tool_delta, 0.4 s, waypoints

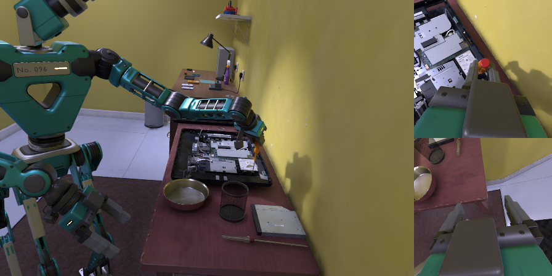R -169 464 504, 74 67 6, 3 6 -100, 94. L 221 382 941, 47 70 54, 75 0 -66, 24. Camera 549, 3 38 92, 100 -8 0

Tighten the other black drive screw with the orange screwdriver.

R500500500 L497500505500500500476
